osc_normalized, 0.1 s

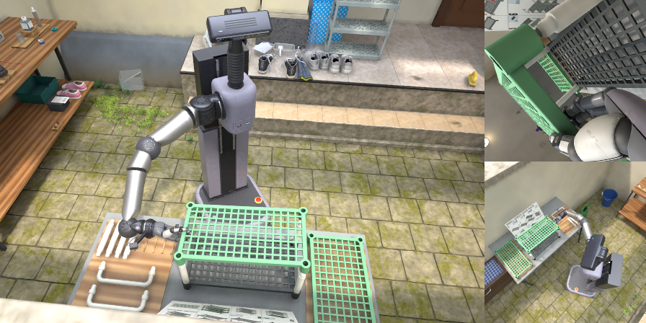R 522 -390 241, 36 72 59, 27 53 -80, 7, tips 13 40 102, 20 58 105, 6 60 104, -8 36 47. Base. Camera 1104 -473 1196, -61 29 -74, 42 91 2

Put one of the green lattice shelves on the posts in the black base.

[0.001, 0.007, -0.026, -0.014, 0.002, 0.000, 1.00, 0.000, 0.000, 0.000, 0.000, 0.000, 0.000, 0.000, 0.000, 0.000, 0.000, 0.000, 0.000, 0.000, 0.000, 0.000]
